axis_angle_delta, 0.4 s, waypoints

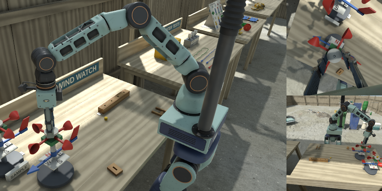R 414 448 252, 1 0 -100, 69 -72 0, 50. Base. Camera -249 1006 919, 39 -76 -52, -86 -50 9

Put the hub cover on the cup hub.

position: 0.1 0.0 -1.1; gripper: 4.0
base: 0.0 0.0 0.0
